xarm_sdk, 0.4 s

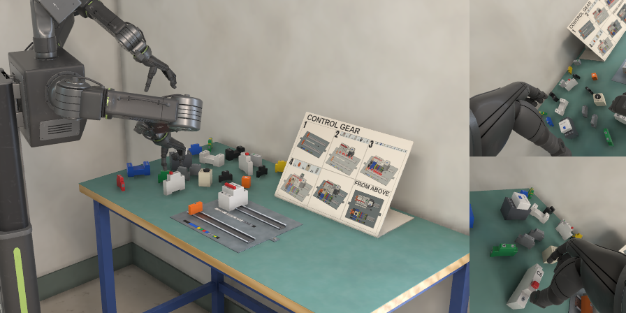R 443 25 94, 0 0 -100, 95 31 0, 36, tips 12 6 105, 12 73 106, 5 36 62, -9 33 56, -18 32 50. L 454 146 333, 0 0 -100, -100 0 0, 81, tips 13 10 103, 18 -89 104, 3 -90 105, -11 -90 102, -24 -88 86. Base. Camera -360 -2084 973, 41 84 -35, 90 -44 -1
right.set_servo_cartesian([442.8, 24.8, 94.2, 179.9, -0.2, 107.8])
right.set_gripper_position(382)
right.move_thumb(12.4, 5.8, 104.5)
right.move_index(12.0, 72.9, 105.6)
right.move_middle(5.2, 36.5, 62.1)
right.move_ring(-8.6, 33.4, 55.9)
right.move_little(-18.0, 32.5, 49.9)
left.set_servo_cartesian([453.8, 146.0, 332.9, 179.9, 0.0, -90.0])
left.set_gripper_position(850)
left.move_thumb(12.6, 10.4, 103.3)
left.move_index(17.7, -89.0, 104.3)
left.move_middle(3.4, -89.5, 105.3)
left.move_ring(-10.5, -90.1, 102.1)
left.move_little(-23.7, -87.9, 85.7)
base.move(0.0, 0.0, 0.0)

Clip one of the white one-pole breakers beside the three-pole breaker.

right.set_servo_cartesian([444.0, 23.2, 92.6, 179.9, -0.2, 107.8])
right.move_thumb(12.4, 5.5, 104.5)
right.move_index(12.1, 73.5, 105.6)
right.move_middle(5.2, 36.4, 62.0)
right.move_ring(-8.7, 33.4, 55.8)
right.move_little(-17.8, 32.3, 49.8)
left.set_servo_cartesian([453.7, 145.9, 332.9, 179.9, 0.0, -90.0])
